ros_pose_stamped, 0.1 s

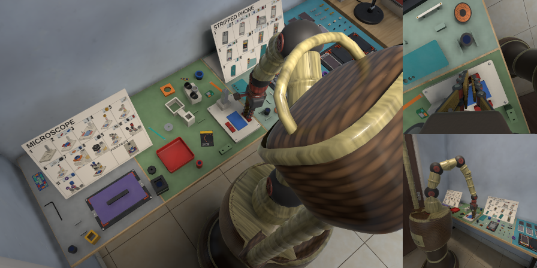R 368 -318 848, 0 0 -100, -83 55 0, 6. Base. Camera 42 404 2092, 29 -35 -89, -73 -68 3
pose: {position: {x: 0.3675, y: -0.3178, z: 0.8476}, orientation: {x: -0.473, y: 0.881, z: -0.001, w: 0.002}}
gripper: {position: 0.0063}
base: {forward: 0.0000, left: 0.0000, turn_left: 0.000}

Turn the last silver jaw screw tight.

pose: {position: {x: 0.3653, y: -0.3146, z: 0.8470}, orientation: {x: -0.220, y: 0.975, z: 0.003, w: 0.003}}
gripper: {position: 0.0000}
base: {forward: 0.0001, left: 0.0002, turn_left: 0.000}
